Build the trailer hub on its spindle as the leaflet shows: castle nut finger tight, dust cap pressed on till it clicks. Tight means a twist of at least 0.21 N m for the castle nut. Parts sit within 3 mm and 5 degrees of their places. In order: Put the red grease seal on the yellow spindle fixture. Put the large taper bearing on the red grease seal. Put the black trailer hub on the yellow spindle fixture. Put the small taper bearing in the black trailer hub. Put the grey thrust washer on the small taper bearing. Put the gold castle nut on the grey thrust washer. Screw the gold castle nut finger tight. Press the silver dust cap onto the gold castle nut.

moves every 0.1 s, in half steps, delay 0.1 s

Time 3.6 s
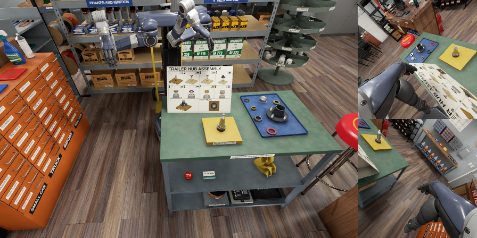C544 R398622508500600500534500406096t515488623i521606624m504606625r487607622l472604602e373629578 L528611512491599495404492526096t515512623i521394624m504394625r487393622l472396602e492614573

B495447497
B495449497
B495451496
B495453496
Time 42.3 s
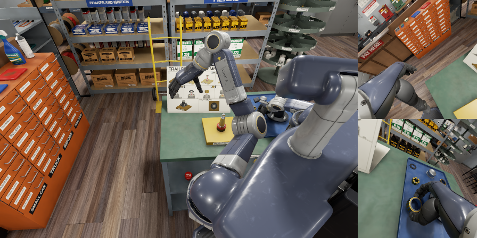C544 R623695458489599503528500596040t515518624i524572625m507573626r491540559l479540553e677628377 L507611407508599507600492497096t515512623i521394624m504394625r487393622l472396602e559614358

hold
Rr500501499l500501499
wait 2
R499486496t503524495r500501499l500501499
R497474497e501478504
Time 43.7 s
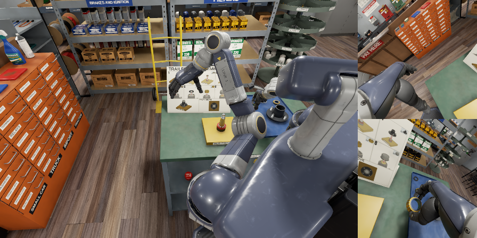C544 R601665450489599503525500597040t516518624i524573625m506573625r490542556l478542551e671609389 L507611407508599507600492498096t515512623i521394624m504394625r487393622l472396602e559614358

R387470455498496501500e432476588
R387474455e420478590
R392476456500498500500t501523494r499501500e407494587
R397482459500496500500e404514580
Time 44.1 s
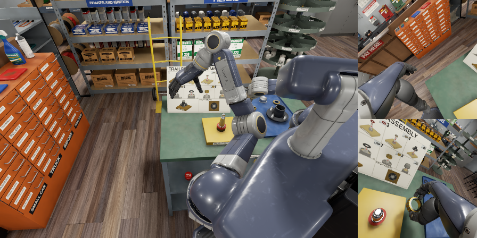C544 R579660441489599503524500597040t516518624i524573625m506573625r490542556l478542551e659605404 L507611407508599507600493497096t515512623i521394624m504394625r487393622l472396602e559614358

R411490465
R432498472
R459506481
R480510489
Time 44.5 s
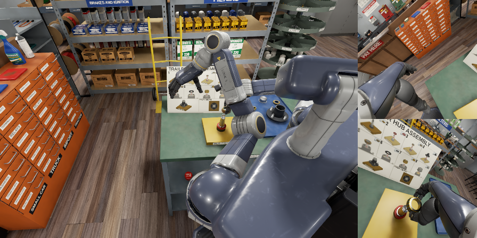C544 R561659435489599502522500598040t516518624i524573625m506573625r489543556l478542551e639607418 L507611407508599507600492497096t515512623i521394624m504394625r487393622l472396602e559614358

R492506494
hold
R499498496500498500500
hold
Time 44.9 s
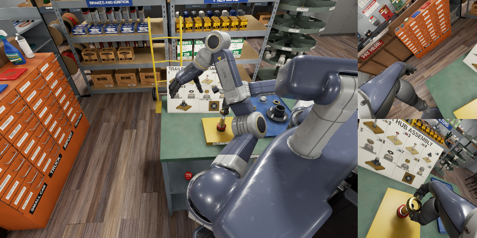C544 R560661434489599502522500598040t515518624i524573625m506573625r489543556l478542551e636608420 L507611407508599507600493497096t515512623i521394624m504394625r487393622l472396602e559614358

hold
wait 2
R501506498
R502518499
R499532498
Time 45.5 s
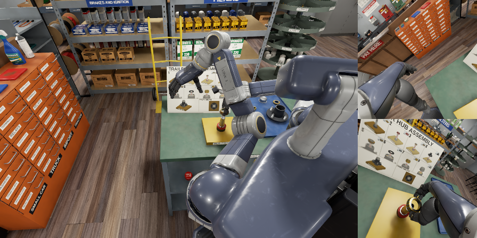C544 R560662434489599502521500598040t515518624i524573625m506573625r489543556l478542551e637609420 L507611407508599507600492497096t515512623i521394624m504394625r487393622l472396602e559614358

R499546498e495520504
R499554498e495522504
R499556498e495524504
R499546496
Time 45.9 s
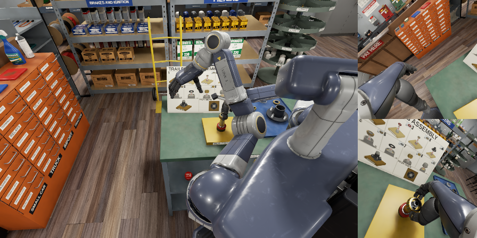C544 R560671434489599502521500598040t515518624i524573625m506573625r489543556l478542551e636613420 L507611407508599507600492497096t515512623i521394624m504394625r487393622l472396602e559614358

R499534496
R501528498
R501526498
R499520496
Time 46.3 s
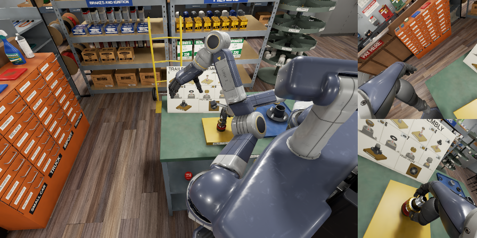C544 R560681434489599502521500598040t515518624i524573625m506573625r489543556l478542551e635617421 L507611407508599507600492497096t515512623i521394624m504394625r487393622l472396602e559614358

R499516496t500518497i498491498m500491498
R499510498t500506499i499497499m500497499
R499502498t500499500i500501500m500501500
Rt500498500i501502500m500502500
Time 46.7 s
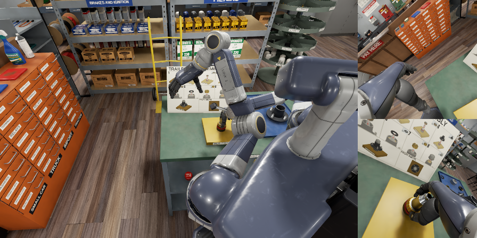C544 R560685434489599502521500598041t515517624i524573625m506573625r489543556l478542551e635620421 L507611407508599507600492497096t515512623i521394624m504394625r487393622l472396602e559614358

Rt500497500i500503500m500503500
Rt500496500i500504500m500504500
Rt500494500i500508500m500508500r500499502l500498503
Ri500507500r500498506l500499503
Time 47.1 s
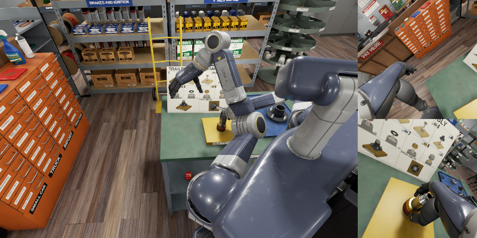C544 R560685434489599502521500598048t515514624i524576625m506577626r489543556l478542551e635620421 L507611407508599507600492497096t515512623i521394624m504394625r487393622l472396602e559614358

Rt500498500r500499504l501498505
Rr500500503l501499502
Rr500500502l500500502e503526497
Rl500500502e509552493
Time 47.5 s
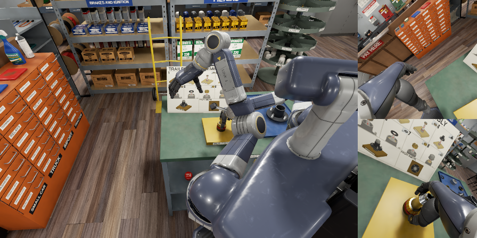C544 R560685434489599502521500598058t515510624i524583625m506583626r490541561l478540555e635620421 L507611407508599507600492497096t515512623i521394624m504394625r487393622l472396602e559614358

R499500498r500500502e507564490
Rr500500502e507566488
Rr500500502l501500502e502566485
Rr500500502e502554487
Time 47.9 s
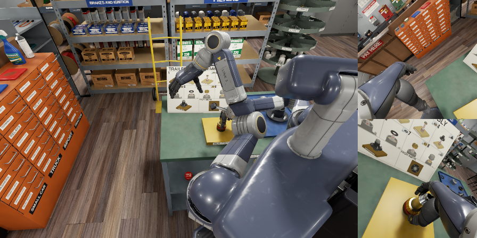C544 R560685434489599502521501598058t515510624i524583625m506583626r490541564l478540557e637637418 L507611407508599507600492497096t515512623i521394624m504394625r487393622l472396602e559614358

hold
Rr500499501l500499501
hold
hold
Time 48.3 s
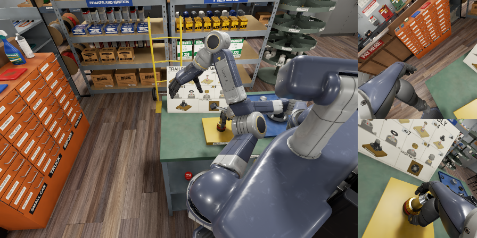C544 R560685434489599502521500598058t515510624i524583625m506583626r490540566l478539560e637640417 L507611407508599507600492497096t515512623i521394624m504394625r487393622l472396602e559614358

R499490496
R499476496
R501456498502502499500
R508440500502504501500e504468507
R529430506507512504500e526438503
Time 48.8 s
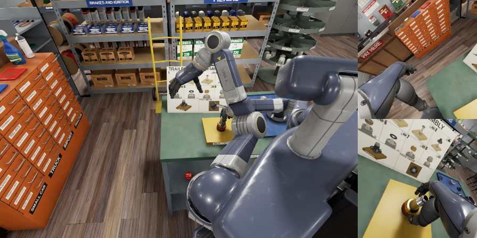C544 R560680435489599503522500598058t515510624i524583625m506583626r490540566l478539560e636638418 L507611407508599507600492497096t515512623i521394624m504394625r487393622l472396602e559614358

R554428514512524507500t500496500i499504500m500504500e546410493
R581442520518534511500t500491500i499509500m500509500e569410472
R601462525523544514500e578452454
R610482527523548516500e579496442 Le498500501
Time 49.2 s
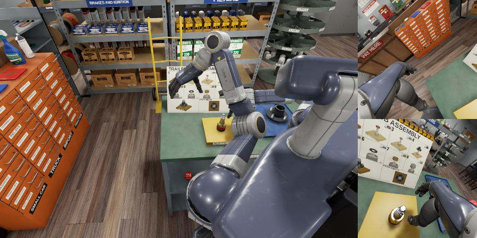C544 R571665439484598514539493592066t515506624i524588625m506588626r490540566l478539560e646621416 L507611407508599507600492497096t515512623i521394624m504394625r487393622l472396602e559614358

R611496531525548516500e575516437 Le500498500
R611504531525550516500e567520435
R610506529525550516500e558524433
R608506529527550515500e548530436
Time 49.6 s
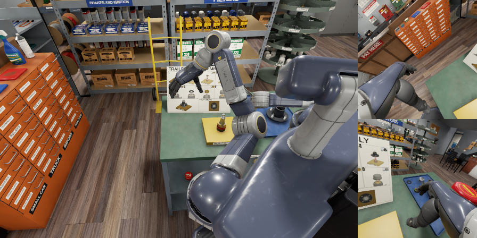C544 R596663447482590539571485569076t515501624i523592625m506592625r490540566l478539560e663622402 L507611407508599507600492497096t515512623i521394624m504394625r487393622l472396602e559614358

R609506531527550515500e541530438
R609508531525550516500e531544441
R609508533525550516500e519548449
R607512532525550516500e511540459
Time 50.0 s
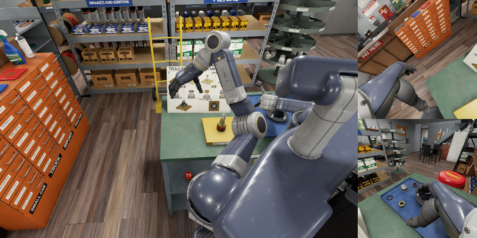C544 R624665456492577563595486529076t515501624i523592625m506592625r490540566l478539560e673633384 L507611407508599507600492497096t515512623i521394624m504394625r487393622l472396602e559614358

R604514530525548514500e507536467
R594518529524544512500e502536477
R580524525520538513500
R561532516515528510500e489554482
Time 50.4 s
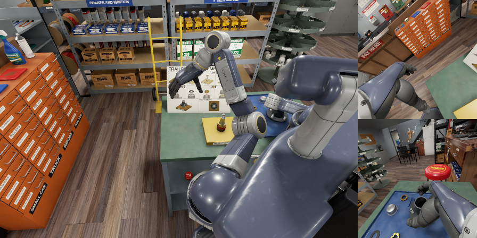C544 R645668464507565575600494496076t515501624i523592625m506592625r490540566l478539560e674639379 L507611407508599507600492498096t515512623i521394624m504394625r487393622l472396602e559614358

R541536511510520505500e482568482
R520530505505510503500e480556487
R504522499e487534491
R499510496502500499500e493516496
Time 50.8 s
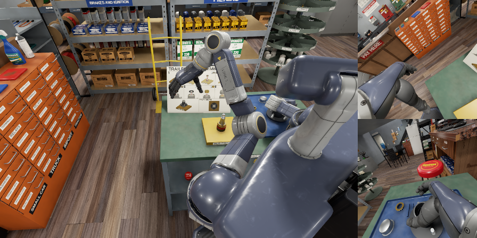C544 R656676467516560578598500480076t515501624i523592625m506592625r490540566l478539560e671652375 L507611407508599507600492497096t515512623i521394624m504394625r487393622l472396602e559614358

hold
hold
hold
R499498498
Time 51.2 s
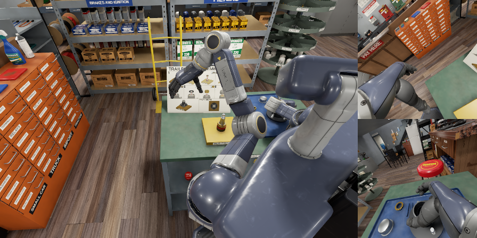C544 R655677467516559579598500480076t515501624i523592625m506592625r490540566l478539560e670653375 L507611407508599507600492497096t515512623i521394624m504394625r487393622l472396602e559614358

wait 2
R499508498
R500522500e488524495
R502532499e482538489
R501536498e485532490
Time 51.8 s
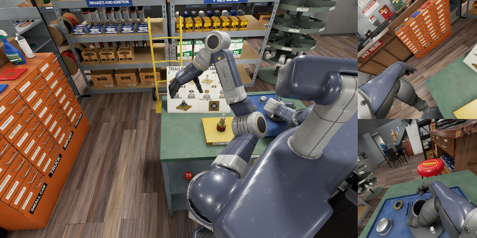C544 R656682468516560579598500480076t515501624i523592625m506592625r490540566l478539560e668657373 L507611407508599507600492497096t515512623i521394624m504394625r487393622l472396602e559614358

R499532496
R498526499t500505500i500496500m500496500
R500516500i500495500m500495500
R500506500t500505500i500495500m500495500
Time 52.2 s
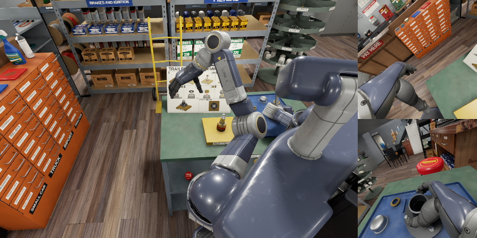C544 R656687467516560579598500480071t515504624i523590625m506590626r490540565l478539560e667660372 L507611406508599507600492497096t515512623i521394624m504394625r487393622l472396602e559614358

Rt500505500i500495500m500495500
Rt500505500i500495500m500495500
Rt500504500i500495500m500495500
Rt500504500i500495500m500495500
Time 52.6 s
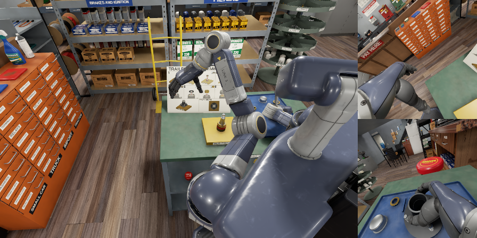C544 R656688467516560579598500480059t515510624i523583625m506584626r490540565l478539560e667661372 L507611407508599507600492497096t515512623i521394624m504394625r487393622l472396602e559614358

Rt500504500i500495500m500495500
Rt500504500i500495500m500498500
Rt500504500i500495500m500500499
Rt500499500i500495500
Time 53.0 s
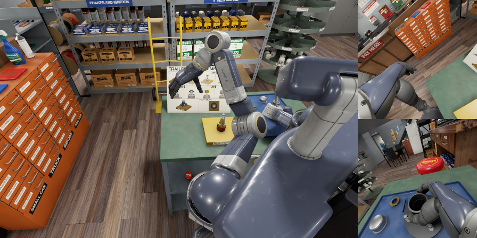C544 R656688467516560579598500480051t515513624i523577625m506581626r490540565l478539560e667661372 L507611407508599507600492497096t515512623i521394624m504394625r487393622l472396602e559614358

Ri501495500
Rt500507500i500498500m500497500
Rt501523496i499490498m500489498r500501499l501501498
Rt503537490i498483496m500482496r500500497
Rt503540487i498480494m500480494r500500497l501501497
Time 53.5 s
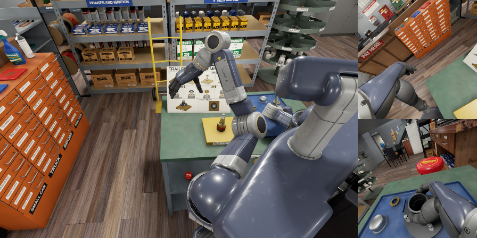C544 R656688467516560579598500480047t515515625i524574625m506580625r490540565l478539559e667661372 L507611407508599507600492497096t515512623i521394624m504394625r487393622l472396602e559614358

Rt503541486i498479494m499478494r500500497
Ri498479494r500500497l501500498
Rl500500498
Rr500501497l500500498
hold
